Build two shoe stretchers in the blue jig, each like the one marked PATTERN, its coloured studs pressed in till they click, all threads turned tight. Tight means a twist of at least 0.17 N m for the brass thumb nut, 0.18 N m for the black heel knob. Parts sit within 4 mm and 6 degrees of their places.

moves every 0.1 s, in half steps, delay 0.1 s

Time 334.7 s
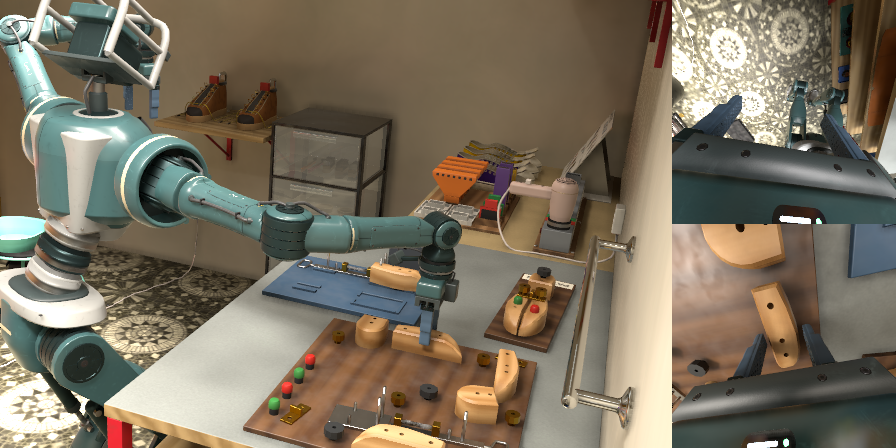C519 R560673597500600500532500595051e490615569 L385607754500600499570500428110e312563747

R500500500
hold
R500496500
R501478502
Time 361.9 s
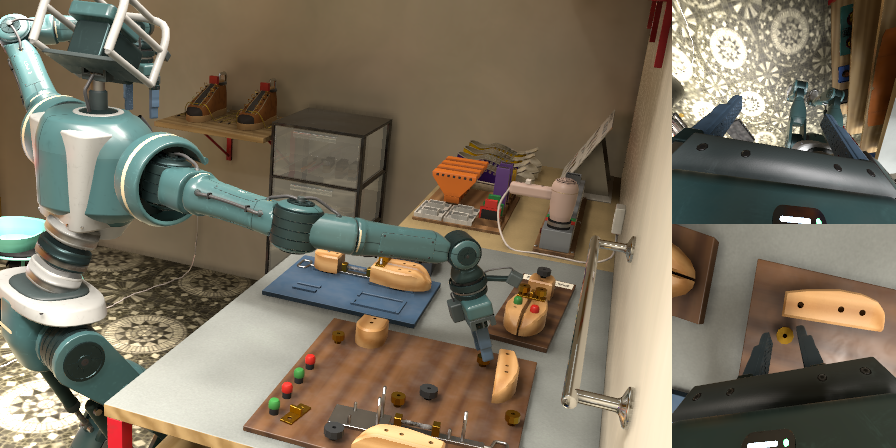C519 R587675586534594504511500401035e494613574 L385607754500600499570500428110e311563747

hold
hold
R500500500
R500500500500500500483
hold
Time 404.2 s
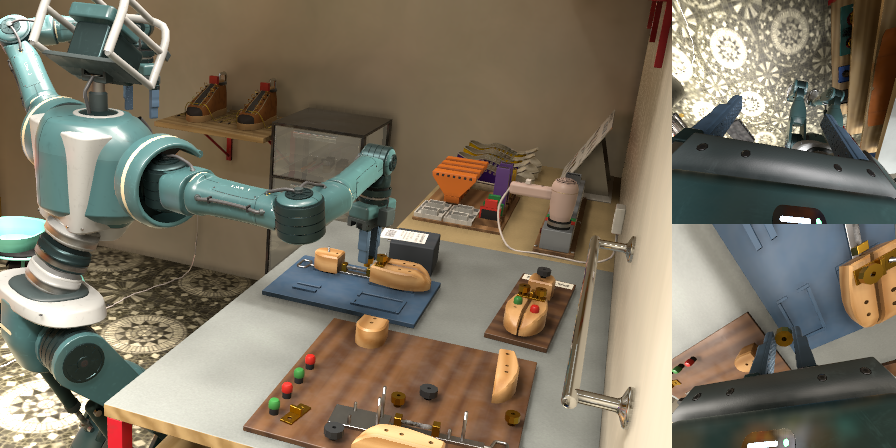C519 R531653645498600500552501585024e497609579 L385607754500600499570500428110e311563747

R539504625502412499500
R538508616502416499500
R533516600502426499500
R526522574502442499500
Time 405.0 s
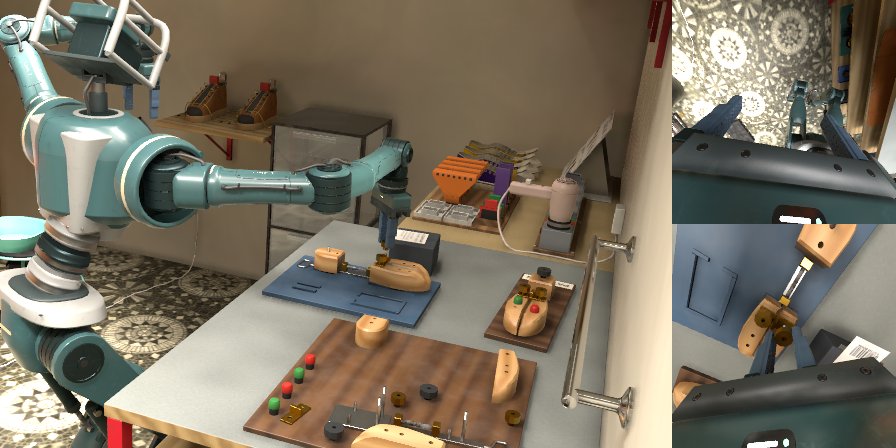C519 R543658682499600501458499591024e508608616 L385607754500600499570500428110e312563747

hold
R500500500
R500502500
R498506501501500497500
R498514501
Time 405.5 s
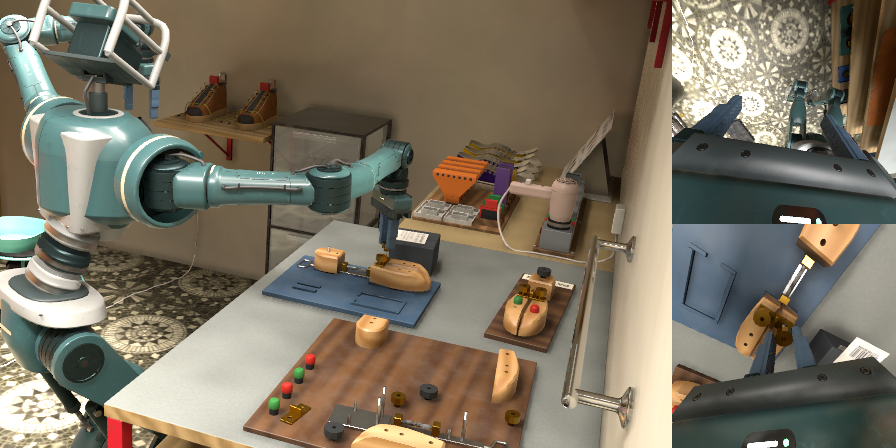C519 R544659682499600501457499590024e508608616 L385607754500600499570500428110e312563747

R499522498501500497500
R499520498
R500510500
hold
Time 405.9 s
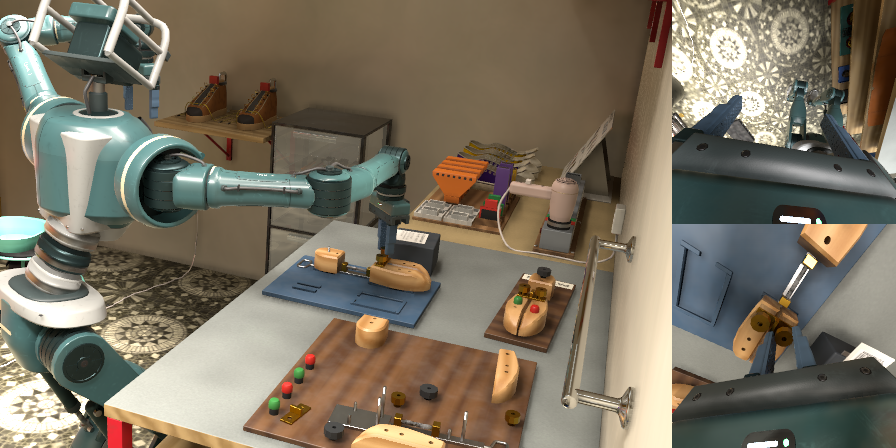C519 R543662682501600501457499590024e508610615 L385607754500600499570500428110e312563747

hold
R500500500500546500500
R501500502500592500500
R501500502500610500500e499496503
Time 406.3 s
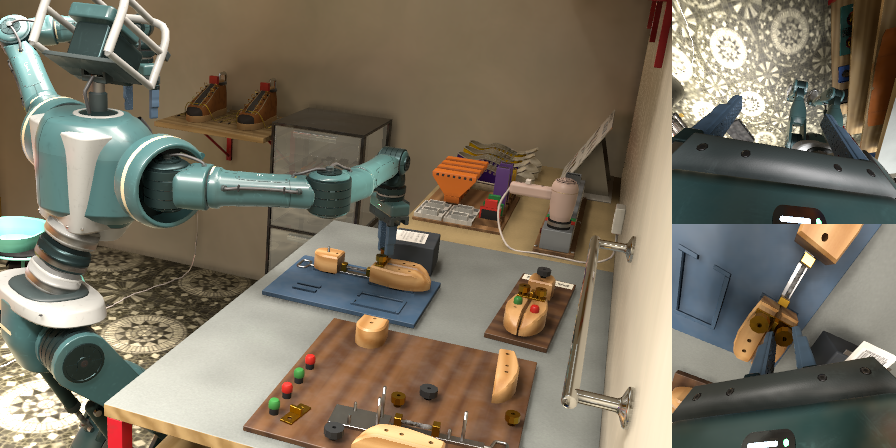C519 R543663682501600501469499595024e508610615 L385607754500600499570500428110e311563747

R498500501500612500500
R499500503500610500500
R499500503500610500500
R501500502500612500500
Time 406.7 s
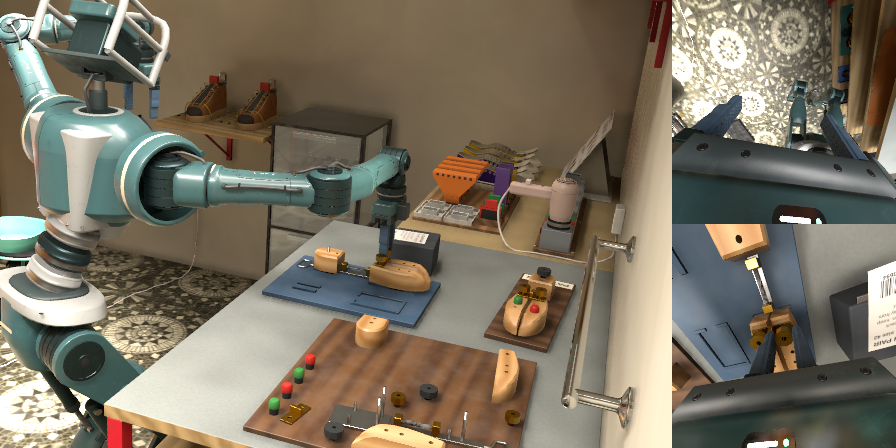C519 R543663682501600500547500588024e508609616 L385607754500600499570500428110e311562747

R501500502500614500500e499492506
R501500502500612500500
R501500502500612500500
R501500502500610500500
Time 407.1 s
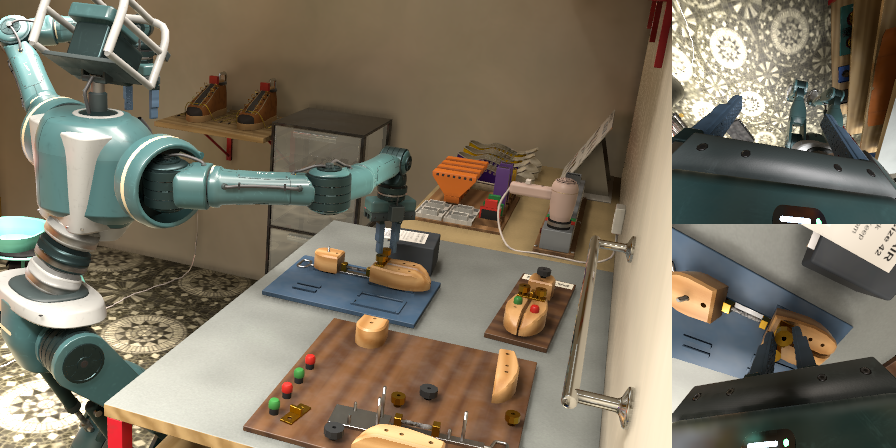C519 R544663683499600499597501524024e508609617 L385608754500600499570500428110e311563747

R501500502501612497500
R501500502501612497500
R501500502500614500500
R503500501500610500500
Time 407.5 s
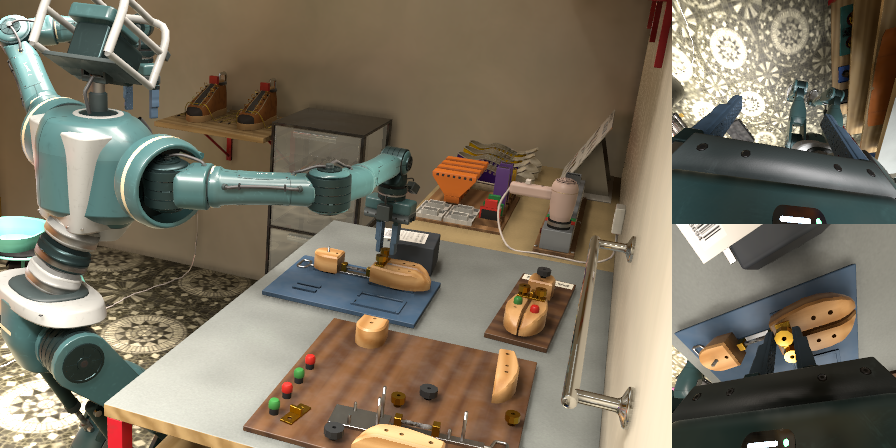C519 R544663683499600500584501446024e508609617 L385607754500600499570500428110e312563746

R503500501500612500500
R502500499502612499500
R502500499502614499500e500492493
R502500499500612500500
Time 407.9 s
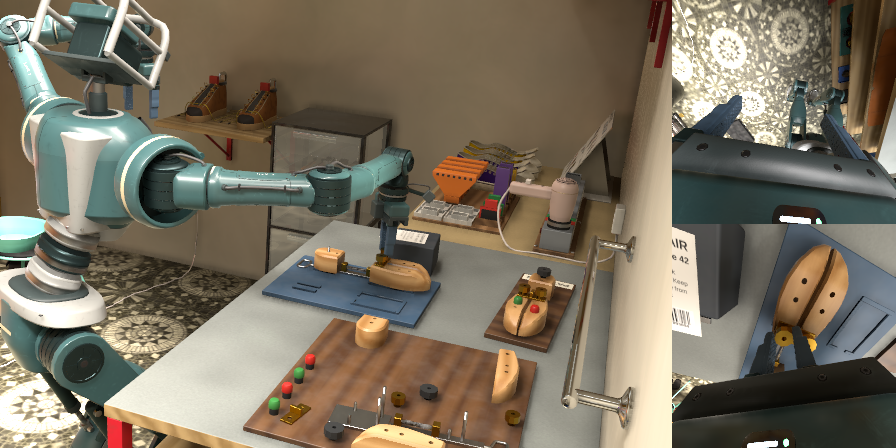C519 R544663683498600501517501402024e508609616 L385607754500600499570500428110e312563746

R502500499500612500500
R502500499500612500500
R502500499500610500500
R500500500500612500500
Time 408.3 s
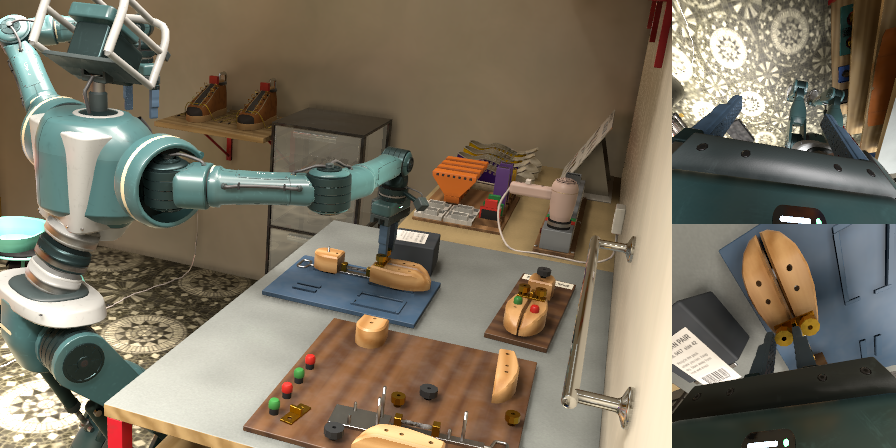C519 R544663683498600502440501420024e508608615 L385607754500600499570500428110e312563747

R500500500500614500500
R500500500500612500500
R500500500500604500500
R500500500500568500500
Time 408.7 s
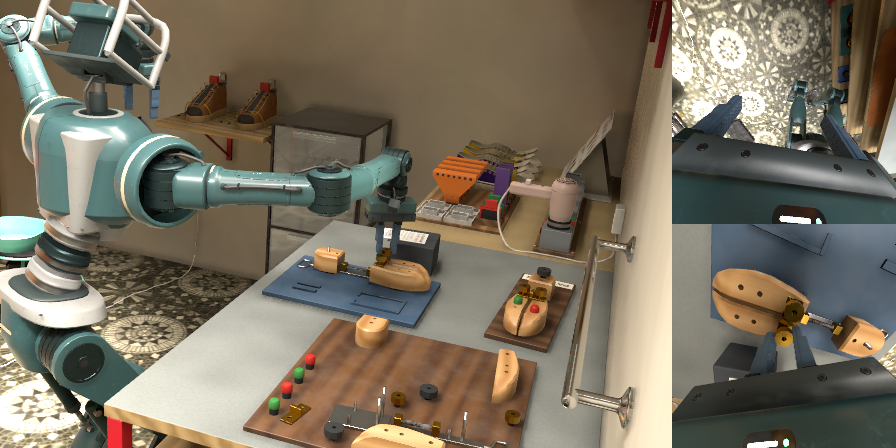C519 R544663682500600503401500489024e508609615 L385607754500600499570500428110e312563747

hold
hold
hold
R500500500500500500510
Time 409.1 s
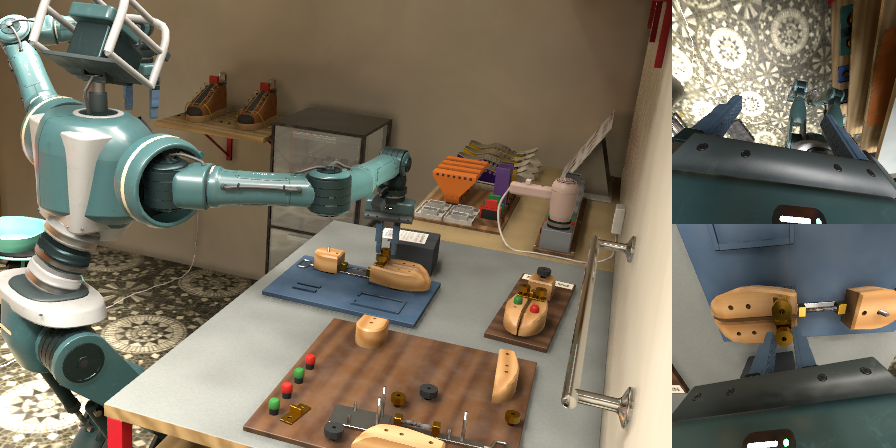C519 R544663682500600503402500519024e508609614 L385607754500600499570500428110e312563747

R500500500500500500506
hold
hold
R500498500498492501500
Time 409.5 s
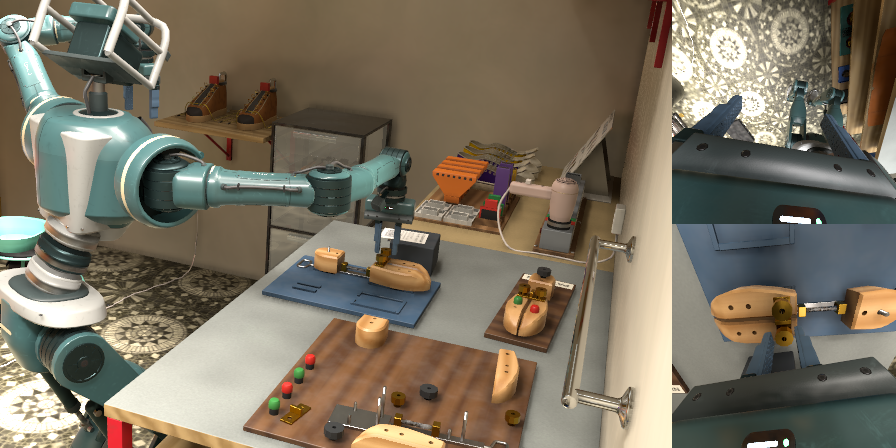C519 R544663682500600503402500519030e508609614 L385607754500600499570500428110e312563747

R501496502497476502500
R501494502497450499500e500490507
R500494500499422498500
R499496498500402500500
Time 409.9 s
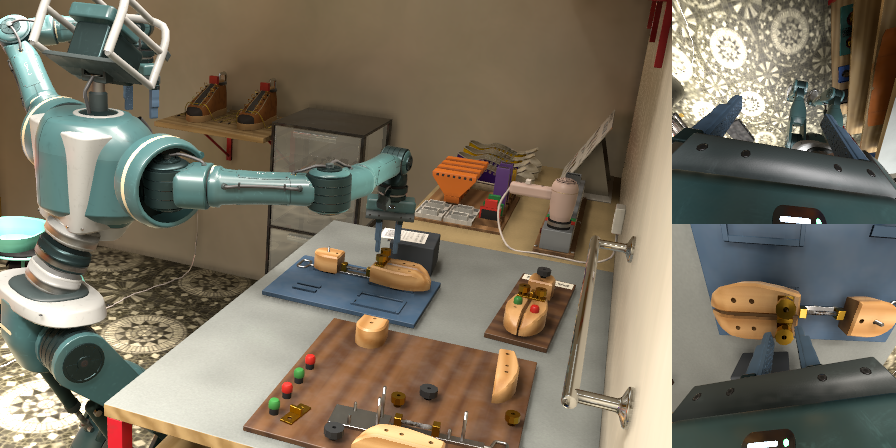C519 R544662683500600501400500500030e508608616 L385607754500600499570500428110e312563747

R500500500498394501500
R500500500500392500500
R500500500500394500500
R505500497499394498500
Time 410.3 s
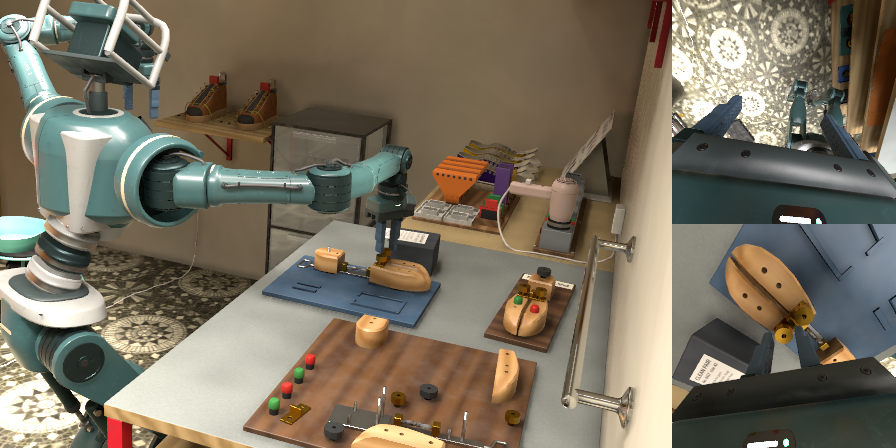C519 R543662683499600501427500432030e508608616 L385607754500600499570500428110e311563747

R502502499500394500500
R498500501500394500500
R500500500500394500500
R500500500500394500500
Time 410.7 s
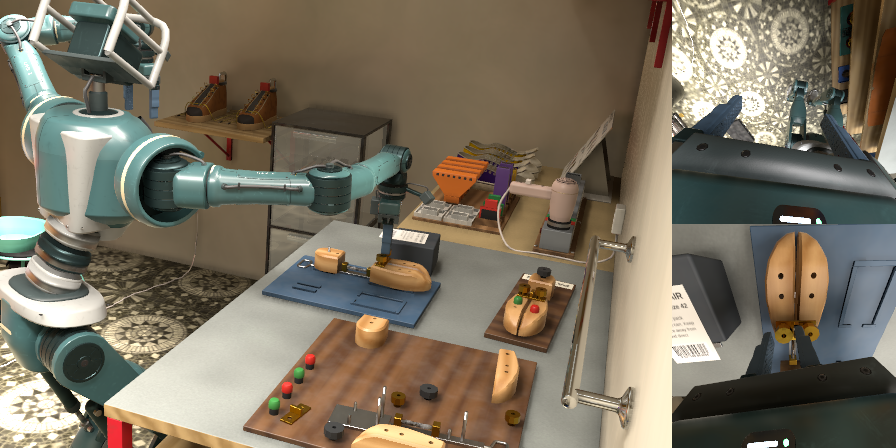C519 R544662683500600501496501400030e508609616 L385607754500600499570500428110e312563747

R500502500500394500500e500496500
R500504500500392500500
R500502500500394500500
R500502500500394500500
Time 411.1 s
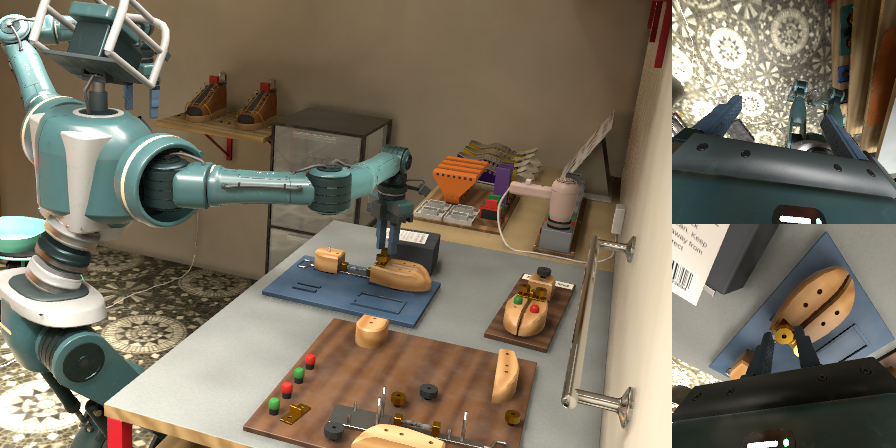C519 R544662682500600501568500427030e508608616 L385607754500600499570500428110e311563747

R500500500500394500500
R500498500501394502500
R500498500500396500500
R500498500500394500500
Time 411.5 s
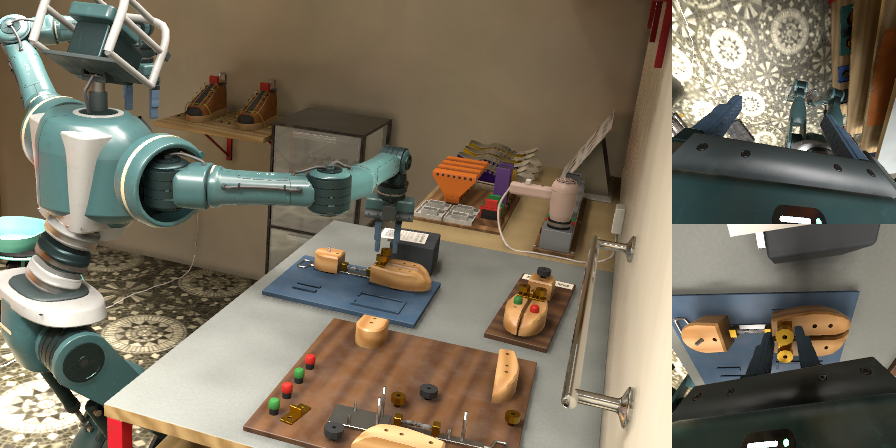C519 R544662683500600501600500495030e508609616 L385607754500600499570500428110e311563747

R500498500500392500500
R500498500500394500500
R500500500500394500500e500494500
R500500500498394501500
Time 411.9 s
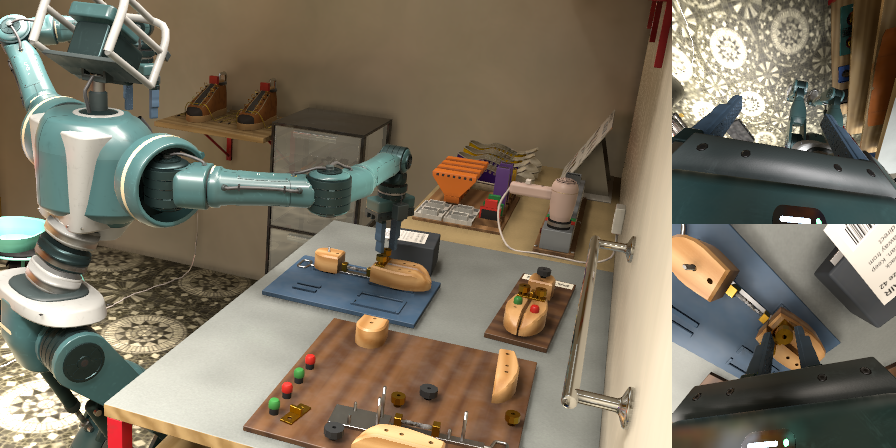C519 R544661683500600501574499568030e508609616 L385607754500600499570500428110e311563747

R500500500500394500500
R500502500500394500500
R502500499500392500500
R500502500500394500500
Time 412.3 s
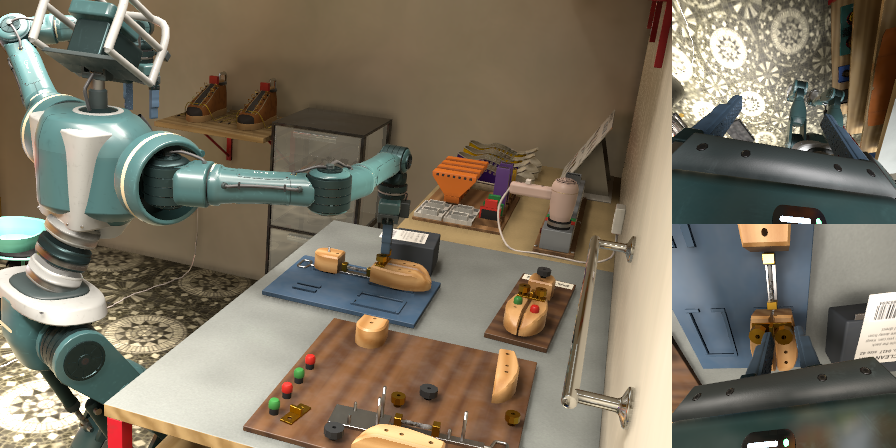C519 R544662683500600501505499600030e508609616 L385608754500600499570500428110e311562747

R500502500500394500500
R500502500500410500500
R500504500500436500500
R500504500500464500500
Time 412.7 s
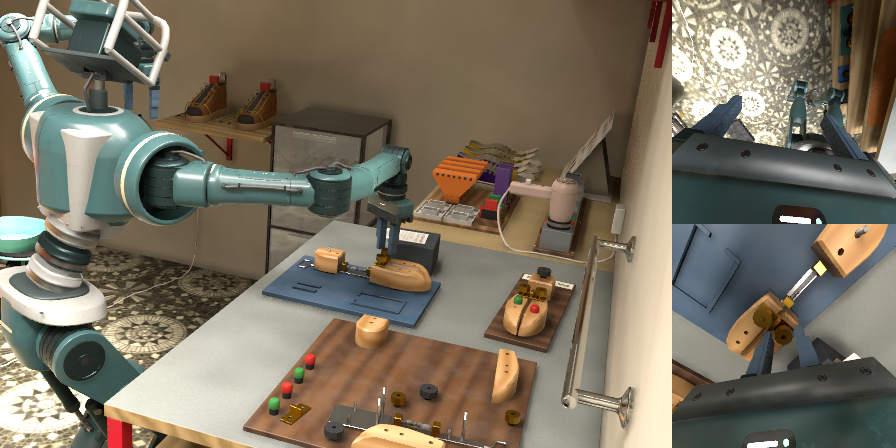C519 R544662683500600501436499577030e508609616 L385607754500600499570500428110e311562747

R500502500500484500500
hold
hold
R500500500500502500488
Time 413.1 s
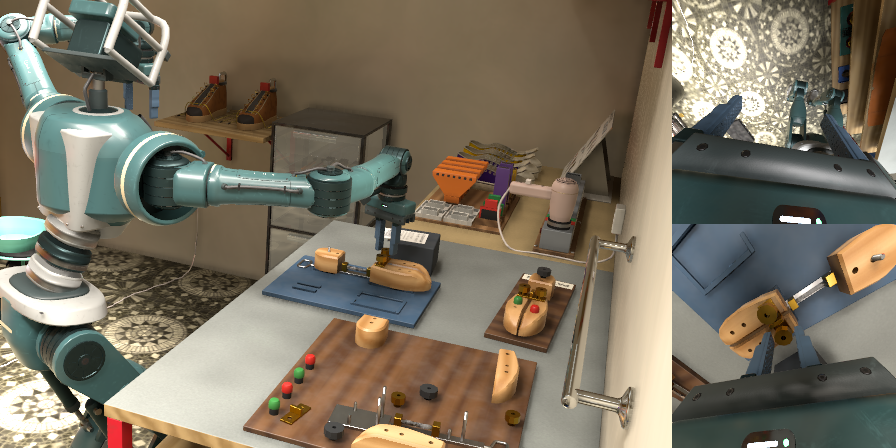C519 R544662683500600501424499565030e508610616 L385607754500600499570500428110e311562747

hold
hold
hold
R500500500500506500500
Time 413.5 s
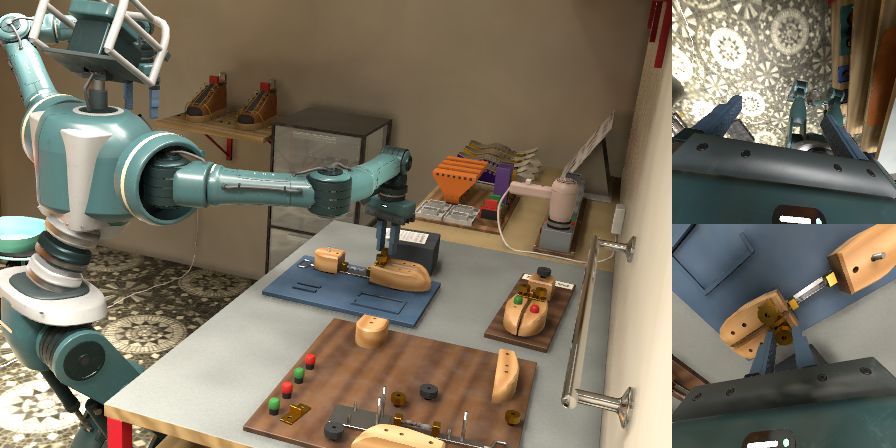C519 R544662682500600501424499565024e508610616 L385607754500600499570500428110e311562747

R500500500500544500500
R500500500500588500500
R500500500500608500500
R500500500500612500500
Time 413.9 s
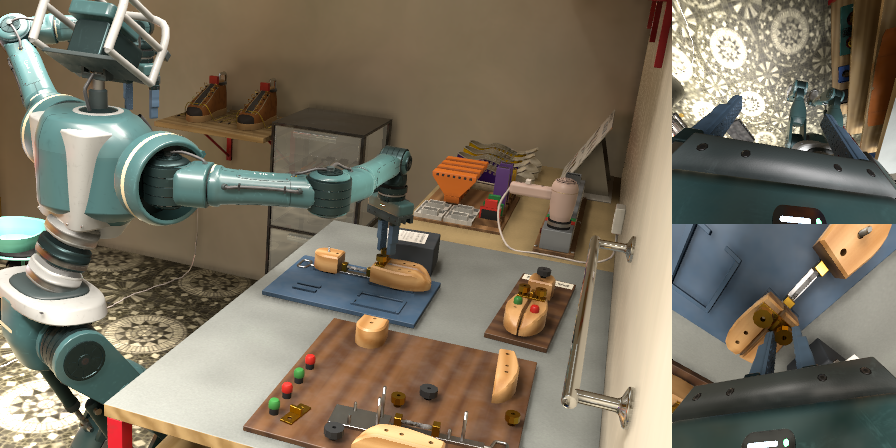C519 R544662682500600501449499586024e508610616 L385607754500600499570500428110e311562747

R500500500500612500500
R500500500500614500500
R500500500500612500500
R500500500500612500500
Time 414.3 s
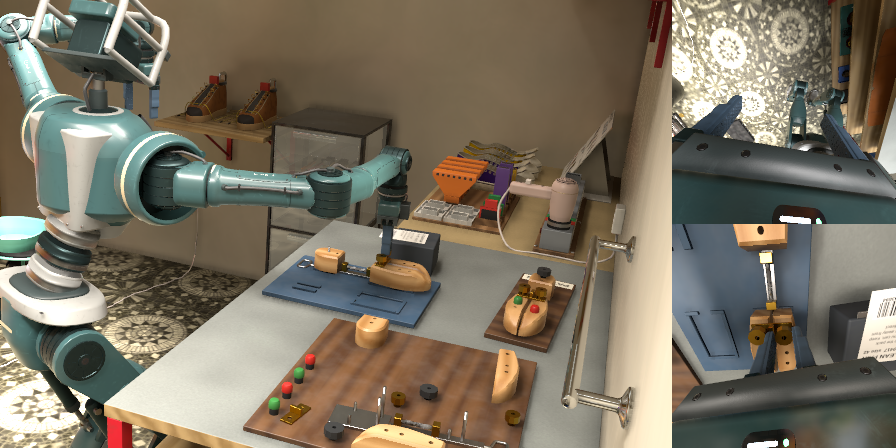C519 R544662683500600501528499596024e508610616 L385607754500600499570500428110e311562747

R500500500500612500500e501494502
R500500500500614500500
R500500500500612500500
R500500500500612500500
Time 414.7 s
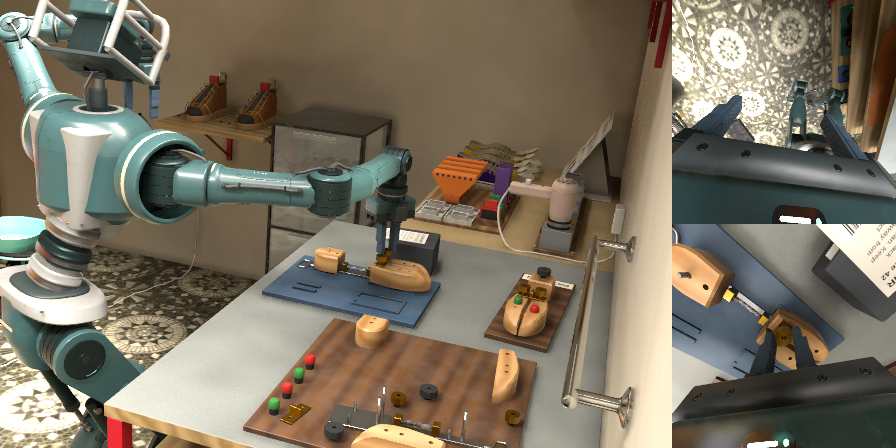C519 R544662683500600501590500545024e508610616 L385607754500600499570500428110e311562747

R500500500500610500500
R500500500500612500500
R500500500500612500500
R500500500500612500500e502496499
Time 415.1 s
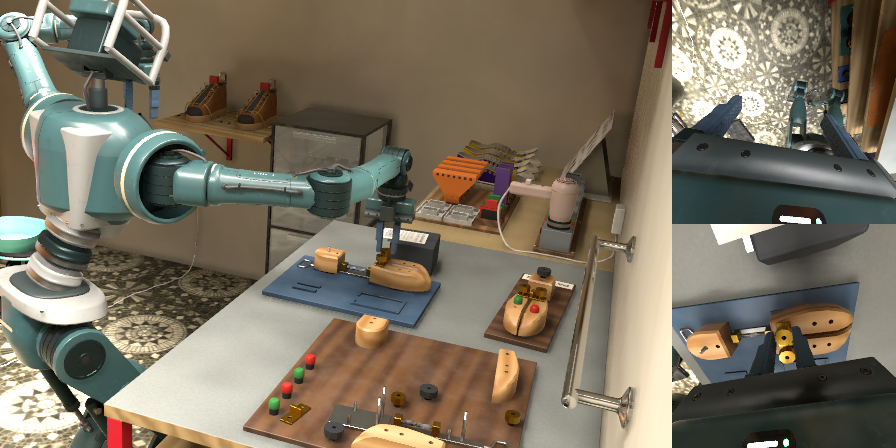C519 R544663683500600501594501465024e508610616 L385607754500600499570500428110e311562747

R500500500500612500500
R500500500500612500500
R500500500500612500500
R500500500500612500500
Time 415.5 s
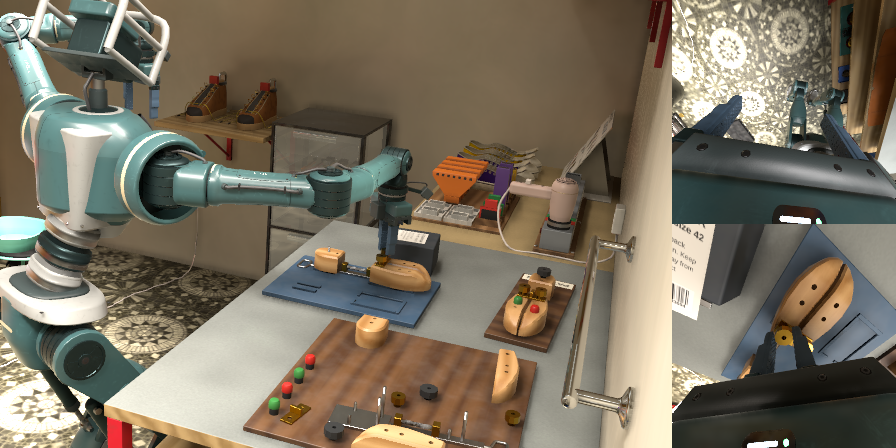C519 R544663683499600501538501407024e508610616 L385607754500600499570500428110e311562747

R500500500500612500500
R498500501500612500500
R498500501500612500500e500494500 Le500502500
R500500500500612500500
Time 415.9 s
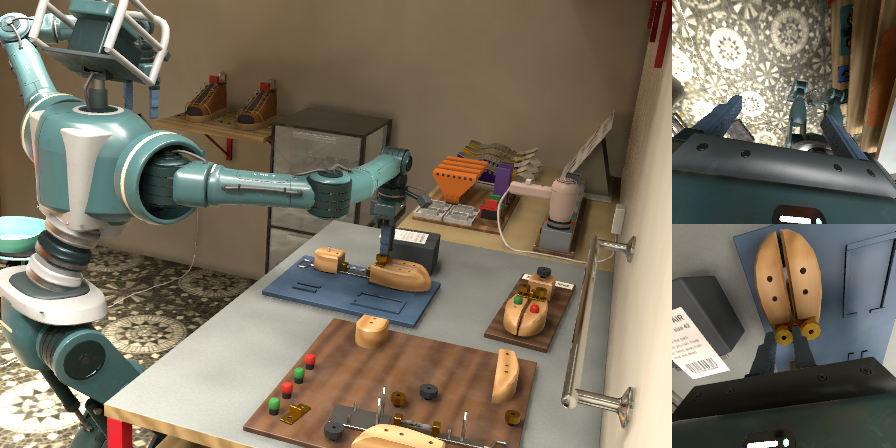C519 R544663683500600501457501410024e508611616 L385607754500600499570500428110e311562747

R500500500500612500500
R500500500500612500500
R500500500500612500500
R498500501500604500500
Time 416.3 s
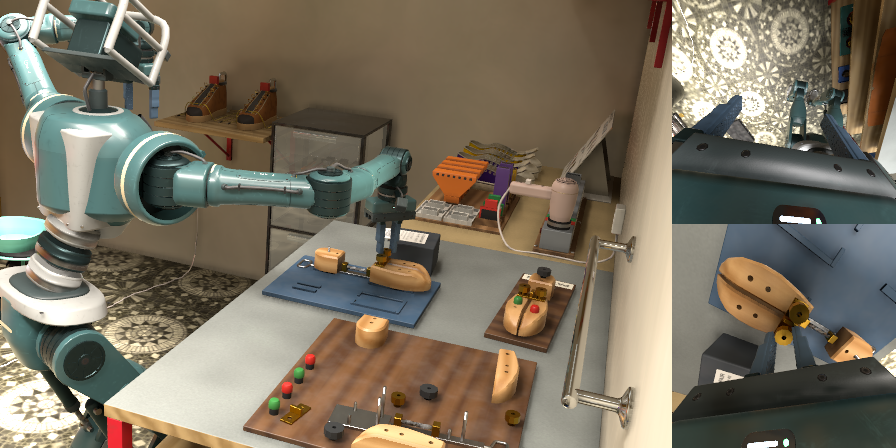C519 R544663682500600501405500470024e508610616 L385607754500600499570500428110e311562747

R500500500500566500500
hold
R500500500500504500500
hold
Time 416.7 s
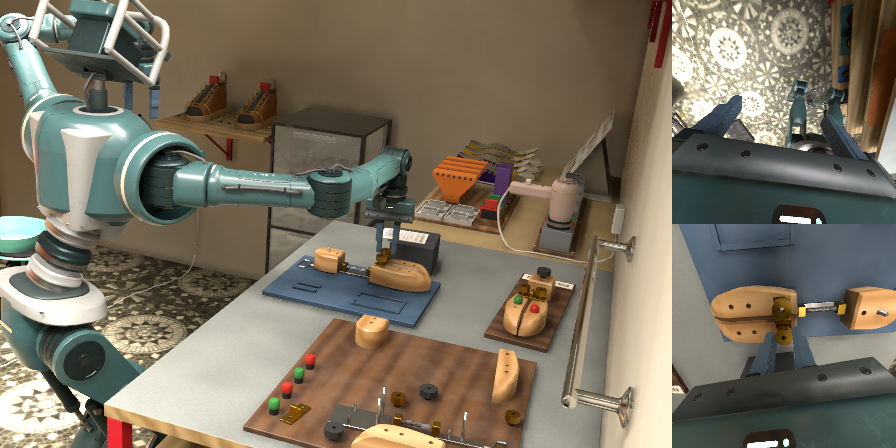C519 R544663682500600501402500519024e508610616 L385607754500600499570500428110e311562747

hold
R500500500500500500510
R500500500500500500506
hold
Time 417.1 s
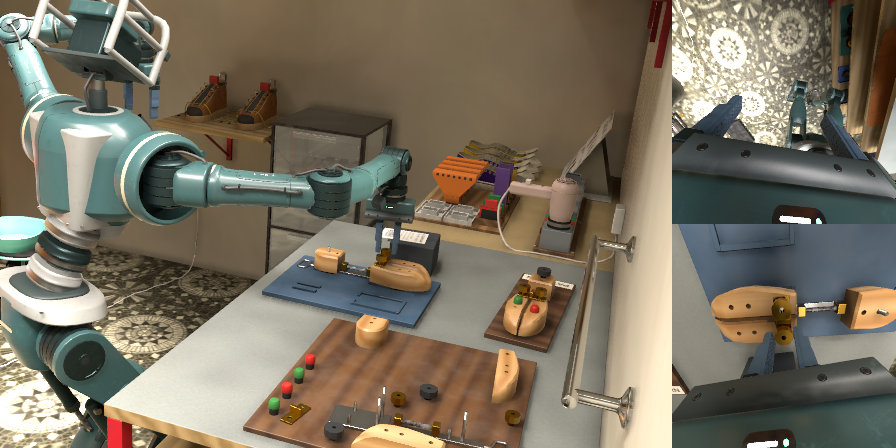C519 R544663683500600501402500519031e508610616 L385607754500600499570500428110e311562747

hold
R500500500500496500500
R500498500500484500500
R500496500500466500500
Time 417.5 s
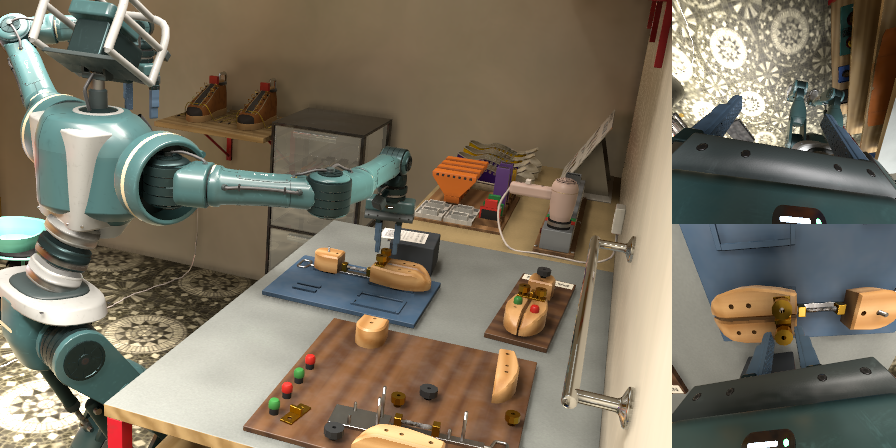C519 R544663683500600501401500517030e508610616 L385607754500600499570500428110e311562747

R500494500500434500500
R500496500500406500500
R500498500500392500500
R500500500500388500500e501492502 Le500500500
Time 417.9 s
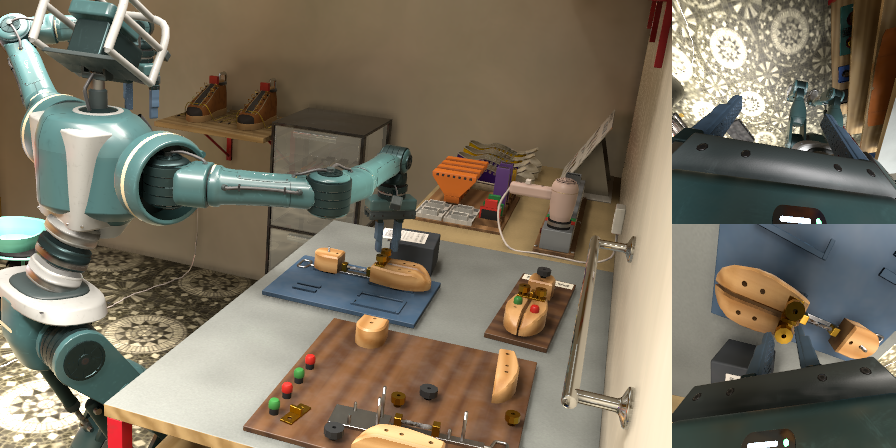C519 R544662683500600501407500464030e508610616 L385607754500600499570500428110e311562747

R500500500500386500500
R502498499500388500500
R510500496499388498500
R507504496499388498500
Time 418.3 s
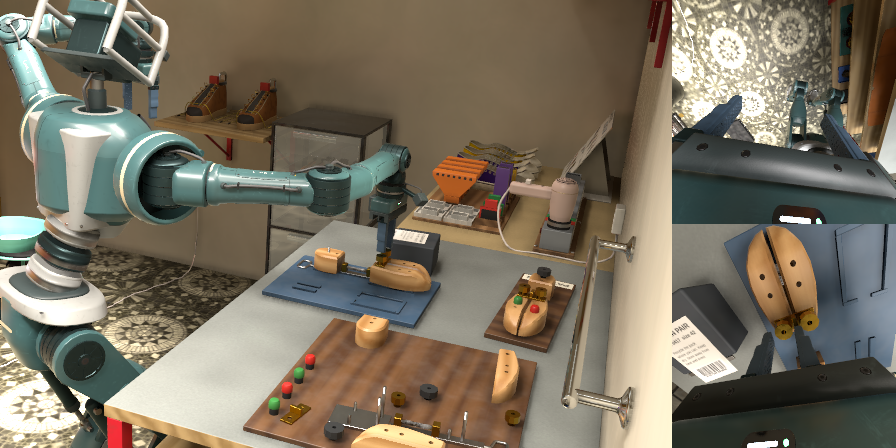C519 R543661683499600501463501407030e508609616 L385607754500600499570500428110e311562747

R498500501500386500500
R500500500500388500500
R500502500500388500500
R500504500500388500500
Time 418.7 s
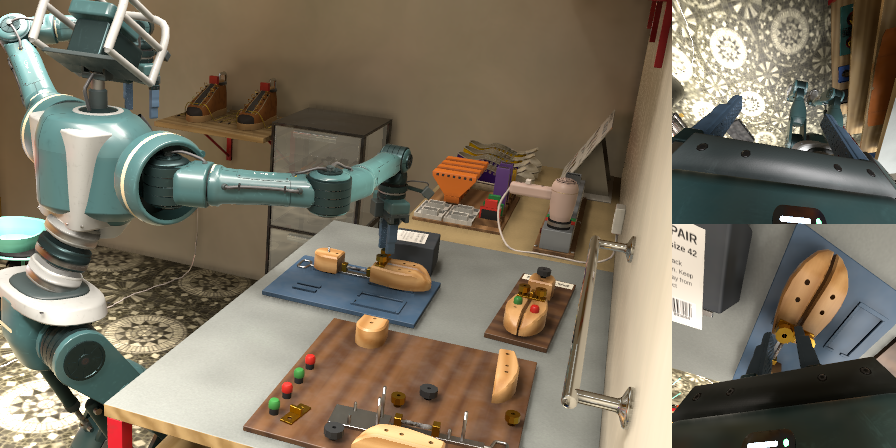C519 R544662682500600501544501410030e508610616 L385607754500600499570500428110e311562747

R500504500500388500500
R500504500500388500500
R500500500501388502500
R500496500501386502500
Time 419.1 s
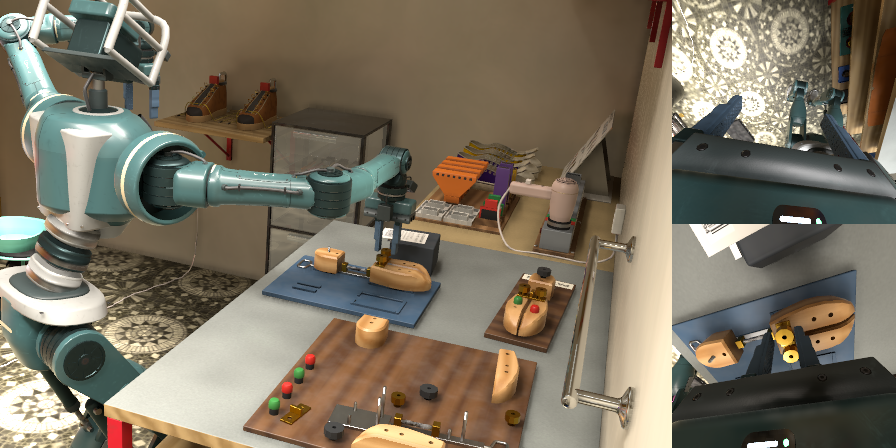C519 R544662682500600501596500471030e508610616 L385607754500600499570500428110e311562747

R500496500500388500500
R500498500500388500500e500492500 Le500500500
R500498500500390500500
R501498502500390500500
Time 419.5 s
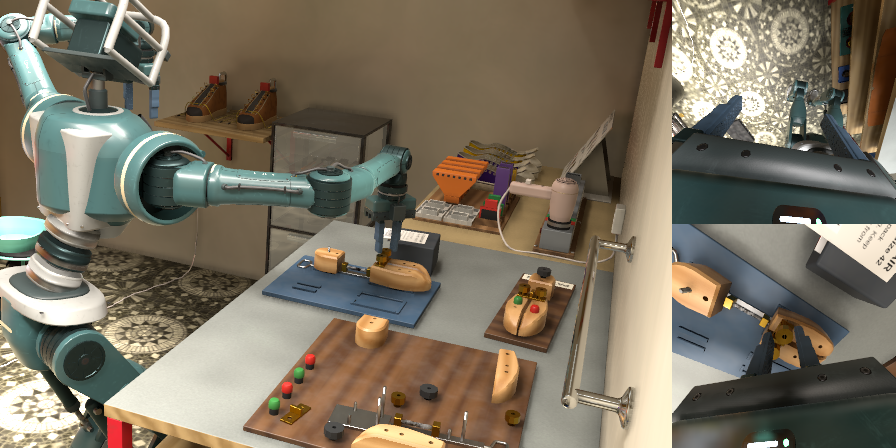C519 R544662682500600501586500551030e508610616 L385607754500600499570500428110e311562747

R500500500500388500500
R500500500500388500500
R500500500500388500500
R500500500500386500500
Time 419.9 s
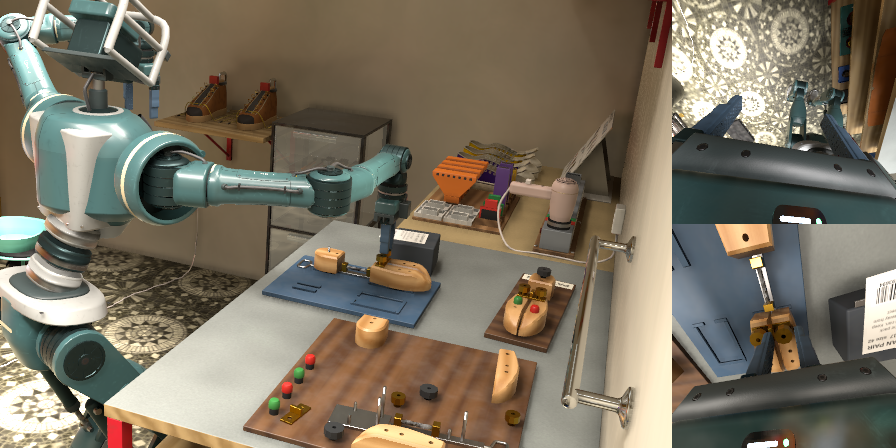C519 R544661683500600501522499598030e508610616 L385607754500600499570500428110e311562747

R500502500500388500500
R500502500500394500500
R500506500500418500500
R500506500500448500500
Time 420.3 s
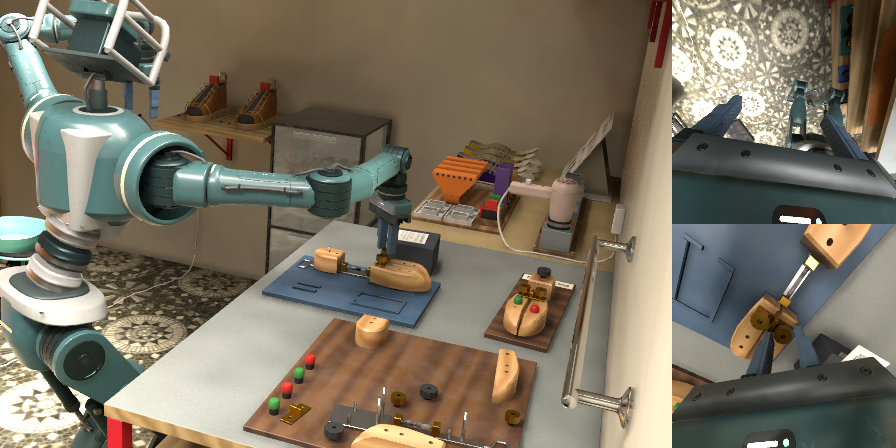C519 R544662683500600501446499584030e508610616 L385607754500600499570500428110e311562747

R500504500498474501500
hold
R500500500500500500500
hold
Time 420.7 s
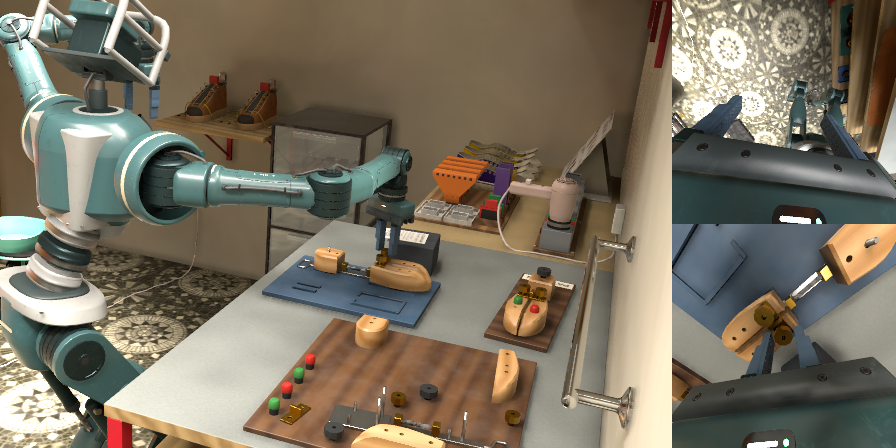C519 R544663683499600501432499574030e508611616 L385607754500600499570500428110e311562747

R500500500500500500489
hold
hold
hold
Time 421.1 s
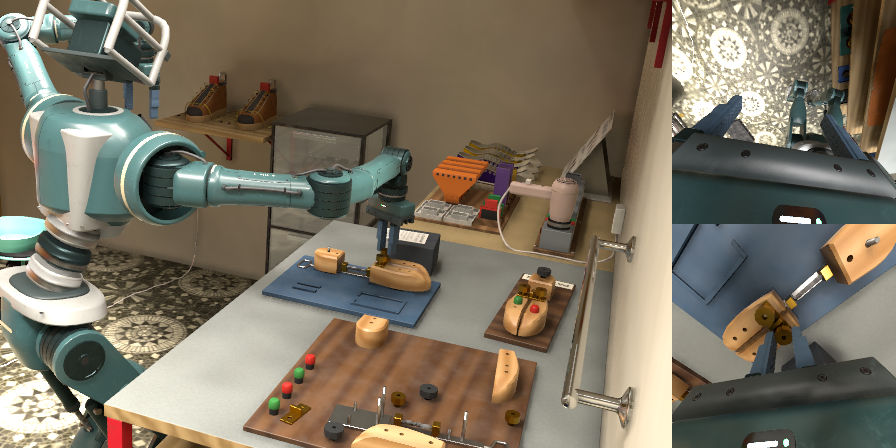C519 R544663682500600501432499574023e508610616 L385607754500600499570500428110e311562747

R500500500500508500500
R500500500500546500500
R500500500500586500500
R500500500500604500500e502494499
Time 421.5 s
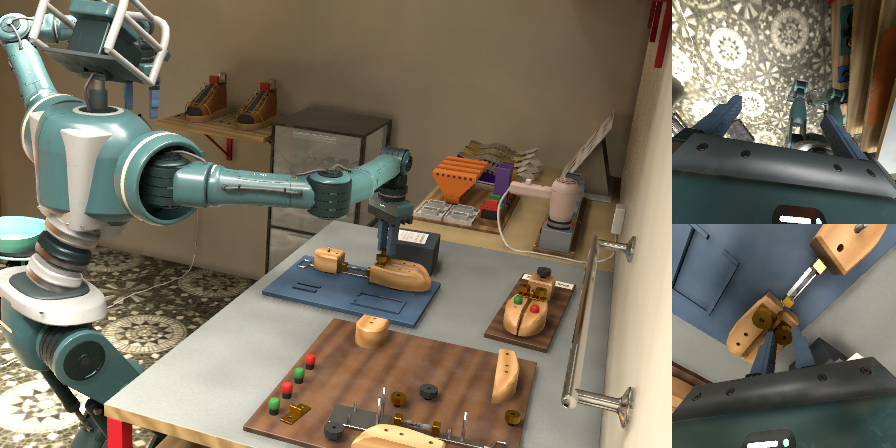C519 R544663682499600501451499587023e508611616 L385607754500600499570500428110e311562747

R500500500500610500500
R500500500500608500500
R500500500499610498500
R498500501499610498500
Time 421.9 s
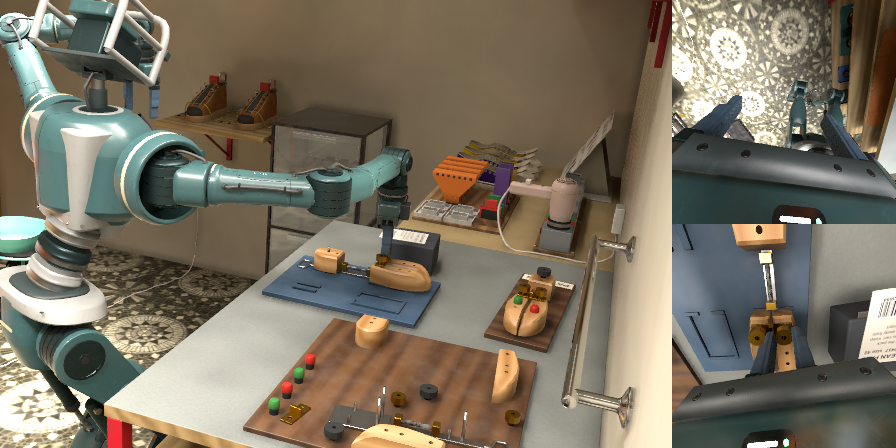C519 R544663682499600501528499596023e508610616 L385607754500600499570500428110e311562747

R498500501500608500500
R498500501500608500500
R500500500500608500500
R500500500500610500500e502496499
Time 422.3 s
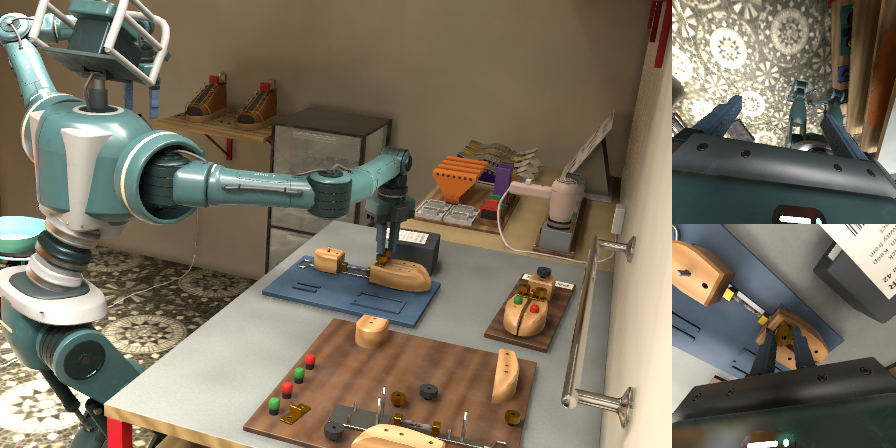C519 R544663682500600501589500546023e508610616 L385607754500600499570500428110e311562747

R500500500500610500500
R501500502500610500500
R501500502500608500500
R500500500499608498500
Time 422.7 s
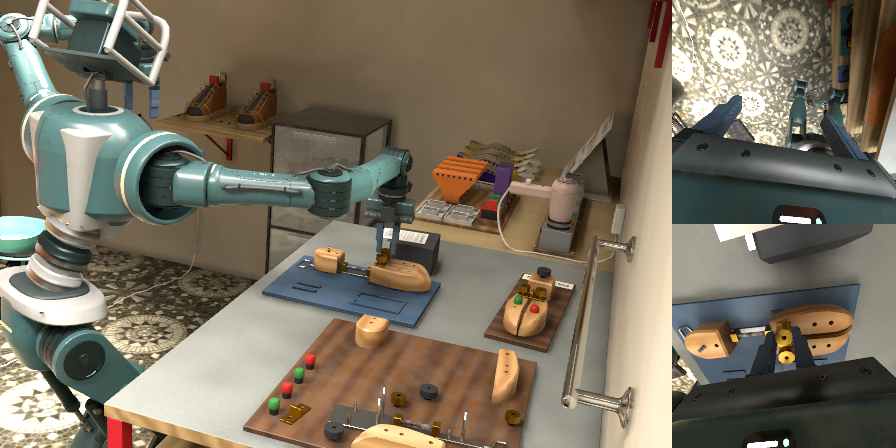C519 R544663682499600501595501468023e508610616 L385607754500600499570500428110e311562747

R500500500499610498500
R500500500500610500500
R501500502500610500500e502496499
R501500502499610498500
